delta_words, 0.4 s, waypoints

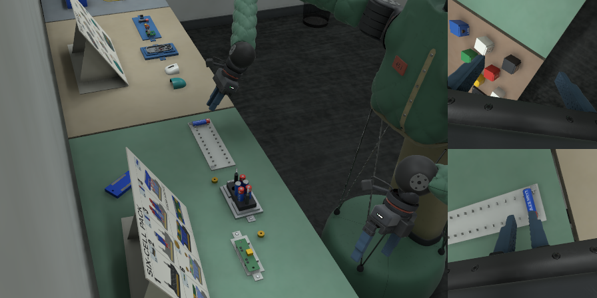R -24 1014 1463, -49 85 -21, -29 7 96, 20. L 356 912 736, -33 91 -27, 77 42 47, 110. Base. Camera 1886, 1 64 77, 100 -2 0

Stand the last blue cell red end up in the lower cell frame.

R left 4 down 34 away 12 tipaway 3 ccw 2 tipleft 4 L right 0 tipaway 0 B500500500
